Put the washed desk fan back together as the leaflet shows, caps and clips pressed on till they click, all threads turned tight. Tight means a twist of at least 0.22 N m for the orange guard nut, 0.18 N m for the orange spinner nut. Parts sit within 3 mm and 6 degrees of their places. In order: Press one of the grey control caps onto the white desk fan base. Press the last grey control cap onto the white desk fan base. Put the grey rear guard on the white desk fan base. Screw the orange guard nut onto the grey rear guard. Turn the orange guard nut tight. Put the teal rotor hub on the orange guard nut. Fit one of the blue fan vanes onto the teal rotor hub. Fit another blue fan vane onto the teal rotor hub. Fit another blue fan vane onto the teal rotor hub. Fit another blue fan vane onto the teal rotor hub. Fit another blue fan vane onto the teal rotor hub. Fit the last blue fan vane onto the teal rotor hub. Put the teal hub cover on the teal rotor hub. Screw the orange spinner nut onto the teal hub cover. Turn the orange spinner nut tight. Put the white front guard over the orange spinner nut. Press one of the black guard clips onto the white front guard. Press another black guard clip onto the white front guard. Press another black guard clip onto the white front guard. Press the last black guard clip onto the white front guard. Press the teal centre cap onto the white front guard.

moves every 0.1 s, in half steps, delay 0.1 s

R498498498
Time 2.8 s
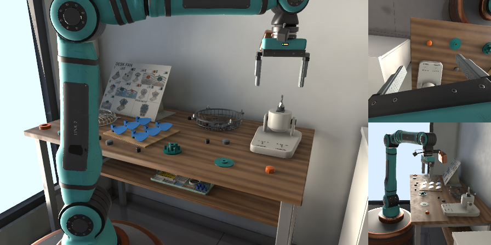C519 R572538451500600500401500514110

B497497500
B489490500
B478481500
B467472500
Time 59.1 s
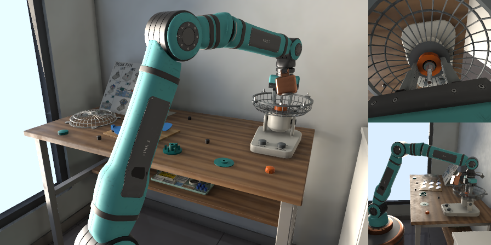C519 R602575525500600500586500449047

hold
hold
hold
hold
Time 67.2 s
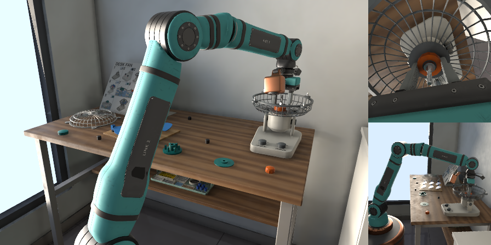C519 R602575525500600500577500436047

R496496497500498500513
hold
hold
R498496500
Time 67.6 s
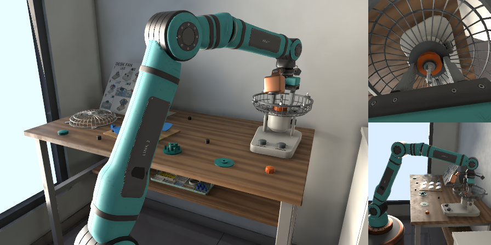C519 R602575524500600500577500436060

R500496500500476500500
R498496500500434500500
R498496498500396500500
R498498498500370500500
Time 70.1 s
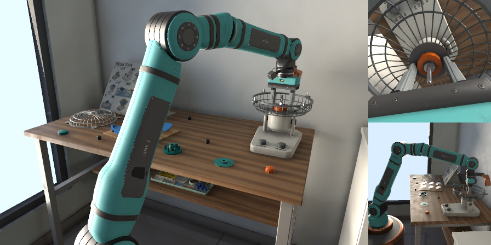C519 R602575525500600500423500564058

R498498500500500500460
R498498500500500500490
R498498500500524500490
R498498500500566500490
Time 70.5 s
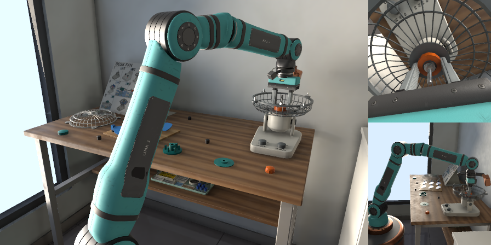C519 R602575524500600499424500565047

R498498500500606500500
R498498498500632500500
R498498498500642498500
R498498498500646498500
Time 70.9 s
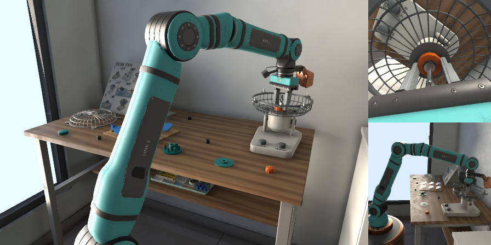C519 R602575525500600500477500597047

R498498498500646498500
R498498498500646498500
R498498498500646500500
R498498498500646500500
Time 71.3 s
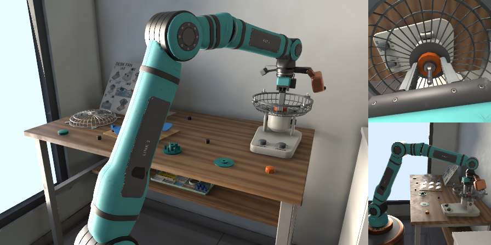C519 R602575525500600500554500584047

R498498498498646500500
R498498498498644500500
R498498498498628500500
R496498497498596500500
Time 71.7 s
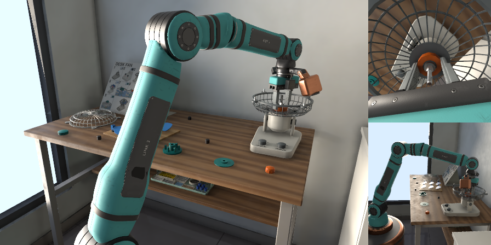C519 R602575525500600500599500515047

R497496496498564500500
R497496496500542500500
R497496496500528500500
hold
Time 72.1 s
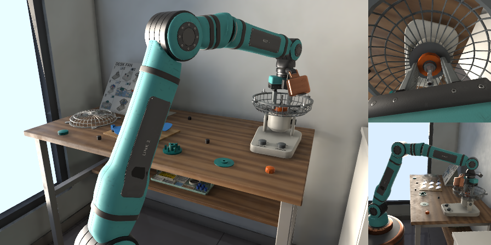C519 R602575525500600500600500495047

hold
hold
hold
R496496497500508500526
hold
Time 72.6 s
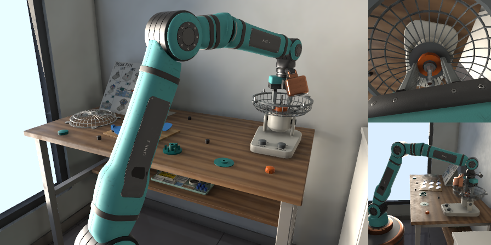C519 R602575525500600500600500493047

hold
hold
R498494498
R498474498
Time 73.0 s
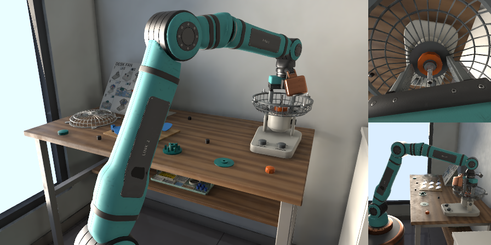C519 R602575524500600500600500490073

R498450498
R498426498
R496412497
R492402497
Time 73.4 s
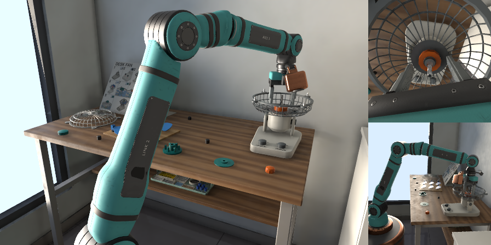C519 R602568524500600500599500490073

R477400493
R436416482
R391438470
R356466461
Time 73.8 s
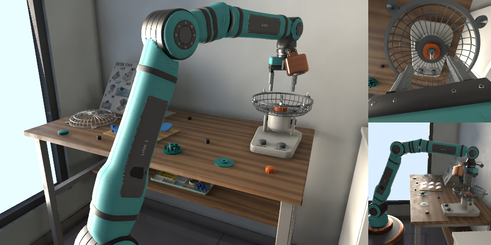C519 R598554523500600500599500490073

R338484457
R333500454
R331506454
R331508452
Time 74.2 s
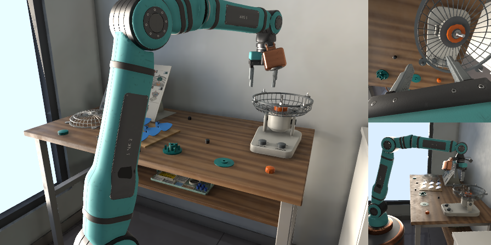C519 R570552516500600500599500490073

R331510452
R331510452500502502500
R331510452
R331510454
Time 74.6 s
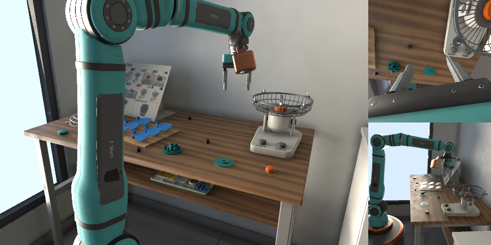C519 R546554510500600500599500489073

R331512454
R331514454
R333518454
R337534454
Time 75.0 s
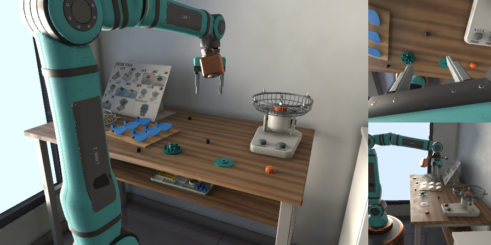C519 R520556503500600500599500489073

R346554456
R372588463
R403618473
R442642484
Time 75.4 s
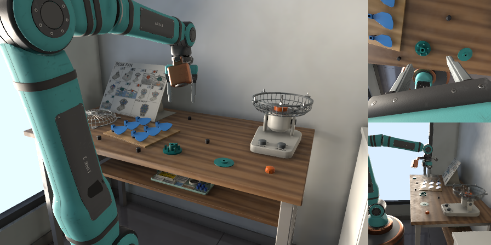C519 R497566496501600500599500489073

R471652492
R489634494
R497606496500502500500
R499562496
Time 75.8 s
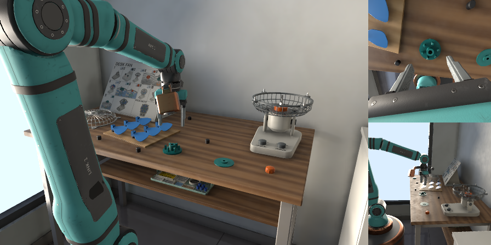C519 R492588495500600500599500489073

R498530498
R498510498500500500500
hold
hold
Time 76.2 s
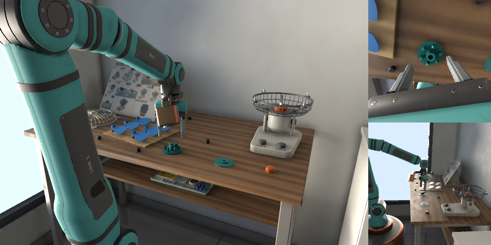C519 R492594495500600500599500488073

hold
hold
hold
R502498498
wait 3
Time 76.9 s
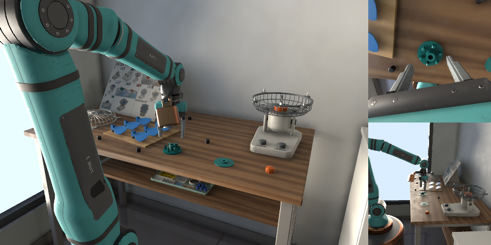C519 R492594495500600500599500488073

R502514500
R502530500
R504548501
R502556500
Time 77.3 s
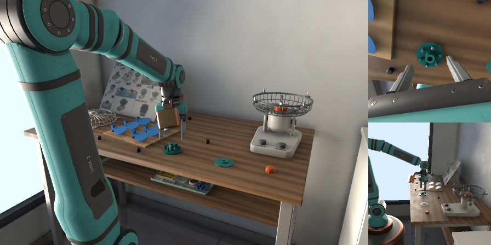C519 R492598495500600500599500488073

R502552500
R500544498
R500526498
hold
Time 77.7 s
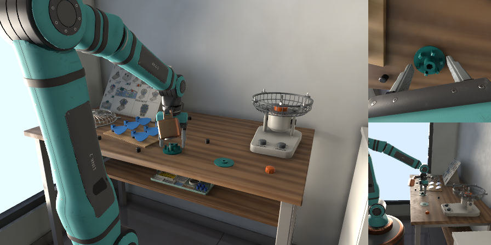C519 R493606495500600500599500488073

hold
R498500498
hold
hold
R500498498500500500460
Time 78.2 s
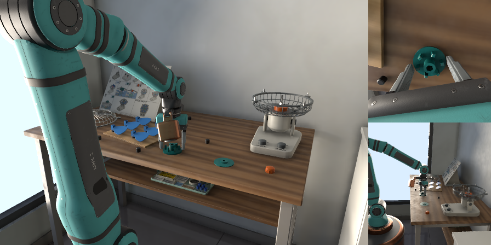C519 R492607495500600500599500488073

R500498498500500500460
R500498498500500500460
R500498500500500500490
R498486500500500500490
R498462500500500500490
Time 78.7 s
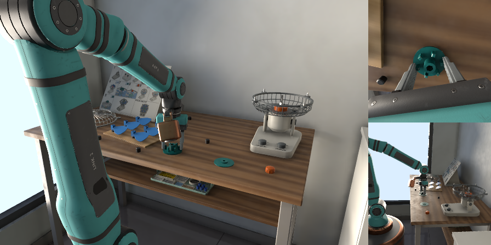C519 R493607495500600500599500488058

R500426498500502500500
R500386498500506500500
R500354498500508500500
R502334500500510500500
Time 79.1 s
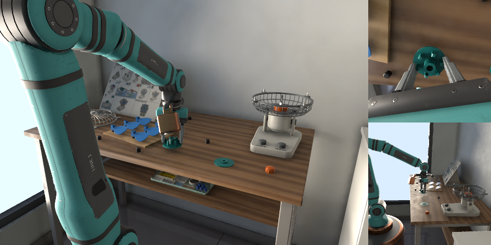C519 R493595495500600500599500486058

R512328502500510500500
R527328508500512500500
R555342513500512500500
R588362522500514500500
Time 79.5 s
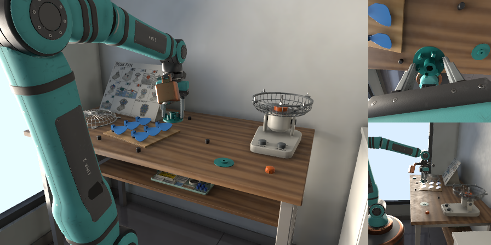C519 R495569496500600500598500481058

R619392530500514500500
R644424537500514500500
R660452541500512498500
R668472544500510498500
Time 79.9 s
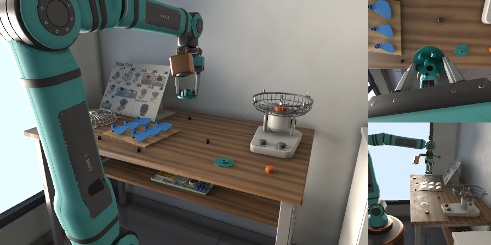C519 R513552501499600500596501474058

R672484543500510498500
R672488543500510498500
R674490543500512498500
R674490545500512498500
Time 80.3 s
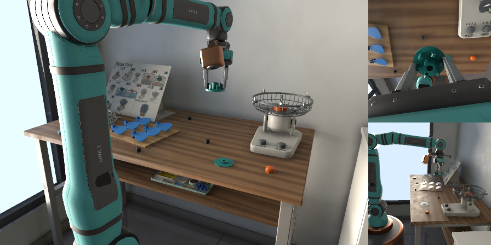C519 R539549508499600500595501469058

R674492545500512498500
R672492545500510498500
R672492545500510498500
R670492542500510498500
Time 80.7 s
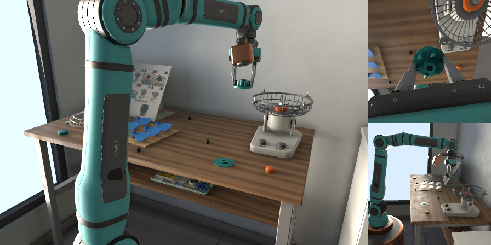C519 R566547515499600500593500463058

R670496542500510498500
R666502542500512498500
R640516537500510498500
R596534525500508498500
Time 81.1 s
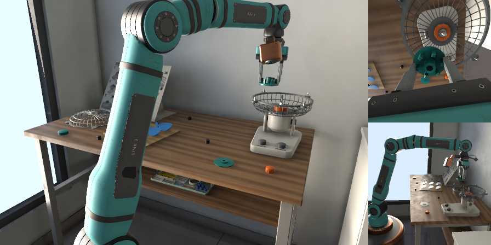C519 R593547522500600500591500458058

R551540513
hold
R506512499500502500500
hold
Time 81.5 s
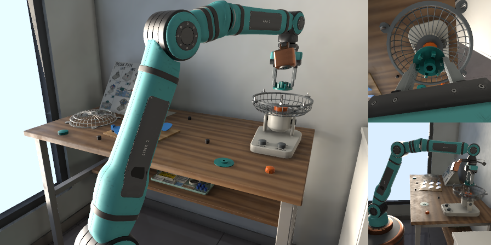C519 R602553524500600500589500455058

hold
R498498500
hold
hold
hold
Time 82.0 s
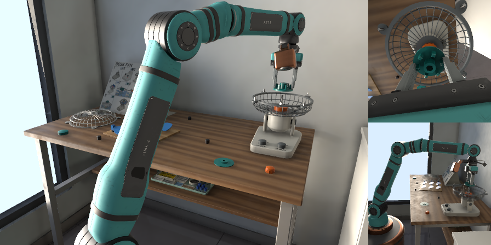C519 R602553524500600499589500455058

R496496497
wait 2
R496512497
R498526500
R498536500
R498536500
